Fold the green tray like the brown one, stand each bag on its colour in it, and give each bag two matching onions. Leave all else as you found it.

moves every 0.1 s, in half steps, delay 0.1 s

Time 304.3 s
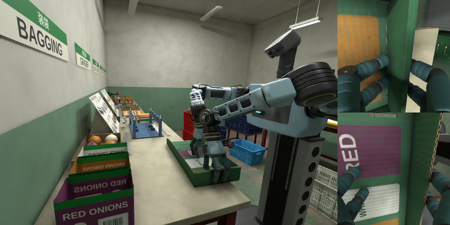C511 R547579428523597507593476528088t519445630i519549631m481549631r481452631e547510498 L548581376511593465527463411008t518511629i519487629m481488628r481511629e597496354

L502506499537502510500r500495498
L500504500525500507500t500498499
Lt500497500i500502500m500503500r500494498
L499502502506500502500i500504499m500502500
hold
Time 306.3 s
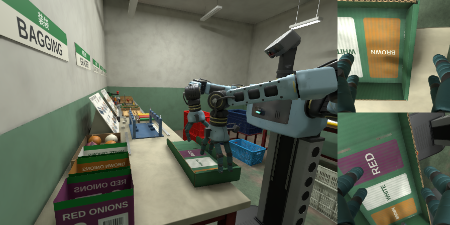C511 R537561434518598502598482490087t519449631i519551632m481551631r481449631e548502505 L545565385501600500529500404112t518565631i519434631m481435631r481565631e607492341

R356490567505620526500e508490536 L472532598e443516569
R356504573498610514500e506502531 L483560568e456526552
R359520578492600506500 L491580537
R364534584485588496500 L498582514
R372542584482578491500 L501570502
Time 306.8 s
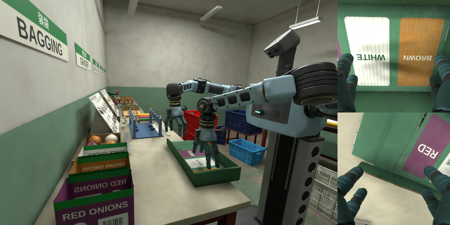C511 R507561448505600493563491423087t519449631i519551632m481551631r481449631e550500513 L541575400501600500529499404112t518566631i519434631m481434631r481566631e597496353

R394538574482564491500 L502556499
R419532558486548492500 L502546499
R453520534490530497500 L502530499
hold
hold
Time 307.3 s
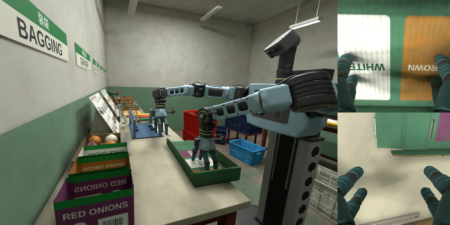C511 R490567461507598480529479407087t519449631i519551632m481551631r481449631e549507514 L541583401500600500529500404112t518567630i519434631m481434631r481567631e595501354

R496502499500500500500
Lt500499501r500498501
R501500498
Li500501500
Lt501498501
hold
R497502495 Lr500497501
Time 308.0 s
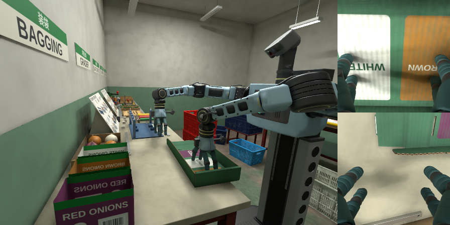C511 R489567461506598480528479406087t519449631i519551632m481551631r481449631e549508514 L541583401500600500529500404112t519567631i519434631m481434631r481567631e595501354

hold
hold
Lt500497501i500501501r500497502
Lm500501500
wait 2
R506500481t500512500i500489500m500489500r500512500 Li500502501r500496501
